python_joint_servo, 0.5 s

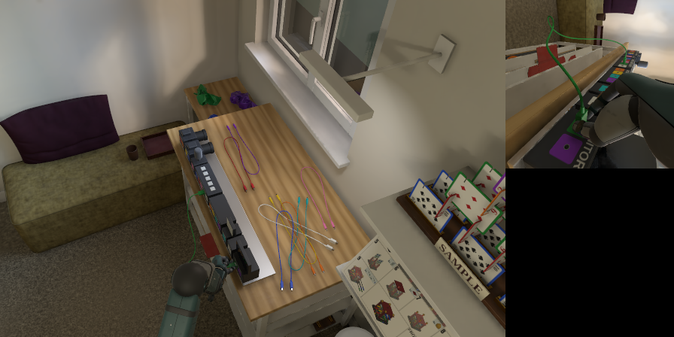R joints 31 52 109 -35 -66, 571 -332 846, 15 -73 -67, 95 28 -10, 3, tips 22 36 123, 15 63 126, 7 45 63. Torso joints 670. Base. Camera -194 -134 2351, 63 -22 -75, -29 -96 4
arm.servo_j([0.537, 0.911, 1.910, -0.614, -1.157])
arm.gripper.move(0.003)
arm.move_thumb(0.022, 0.036, 0.123)
arm.move_index(0.015, 0.063, 0.126)
arm.move_middle(0.007, 0.045, 0.063)
torso.move(0.670)
base.move(0.000, 0.000, 0.000)

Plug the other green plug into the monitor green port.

arm.servo_j([0.561, 0.925, 1.874, -0.595, -1.174])
arm.gripper.move(0.000)
arm.move_thumb(0.021, 0.071, 0.105)
arm.move_index(0.023, 0.022, 0.103)
arm.move_middle(0.006, 0.045, 0.063)
base.move(0.000, 0.000, 0.001)
